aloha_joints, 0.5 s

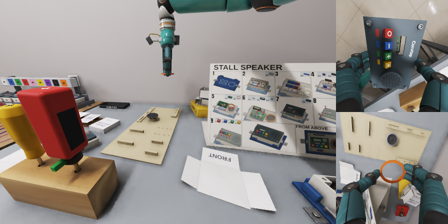R joints 89 75 -69 70 -82 97 -120, 527 -430 233, -1 1 -100, 71 -70 -1, 50, tips 0 -34 145, 12 33 146, -12 33 146. L joints 90 87 -84 132 -86 76 55, 335 268 134, 0 1 -100, 99 -17 0, 97, tips 0 58 145, 12 -56 147, -12 -56 147. Torso joints 481. Base. Head -46 22. Camera 173 -67 254, 64 -67 -37, -72 -69 0
[1.577, 1.510, -1.464, 2.306, -1.496, 1.326, 0.953, 0.77, 0.000, 0.058, 0.145, 0.012, -0.056, 0.147, -0.012, -0.056, 0.147, 1.561, 1.311, -1.202, 1.214, -1.428, 1.696, -2.099, 0.40, 0.000, -0.034, 0.145, 0.012, 0.033, 0.146, -0.012, 0.033, 0.146, 0.481, 0.000, 0.000, 0.000, -0.804, 0.383]

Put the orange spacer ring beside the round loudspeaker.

[1.577, 1.511, -1.463, 2.306, -1.495, 1.326, 0.952, 0.65, 0.000, 0.012, 0.139, 0.012, -0.022, 0.144, -0.012, -0.023, 0.144, 1.402, 1.142, -1.243, 1.136, -1.506, 1.483, -2.065, 0.28, 0.000, -0.022, 0.143, 0.012, 0.025, 0.145, -0.012, 0.025, 0.145, 0.481, 0.000, 0.000, 0.000, -0.803, 0.383]
